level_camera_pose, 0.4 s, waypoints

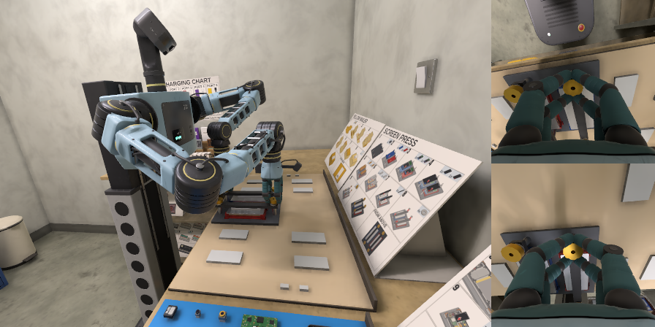R 63 335 670, 0 100 0, -26 0 -97, 0, tips 19 -6 130, 19 8 130, -19 8 130, -19 -9 130. L -104 337 801, 0 100 -1, 37 0 93, 0, tips 20 5 131, 19 -9 131, -19 -6 130, -19 5 130. Base. Camera 410, -3 29 96, 100 9 0
R516584418500600500474500403000t500500500i500500500m500500500r500500500 L474584450500600499537500593000t500500500i500500500m500500500r500500500 B500500500

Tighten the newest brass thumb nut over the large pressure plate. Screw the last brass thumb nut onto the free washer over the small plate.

R516584418501600500514499401017t499489501i500510501m500510501r500492501 L474584450500600500497500600017t499513500i500492500m500489501r500512500
